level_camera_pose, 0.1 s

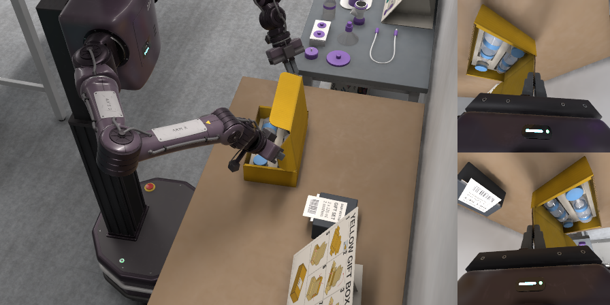R 72 1275 1126, 52 80 32, -64 12 76, 3. L 144 1276 1450, 33 80 -50, 90 -12 41, 3. Base. Camera 1456, -4 74 67, 100 6 0
R518819531552580532436512576003 L536819613533580450590488541003 B500500500

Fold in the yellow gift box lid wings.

R516819535562577517462509592006 L532820610548577458573491567006
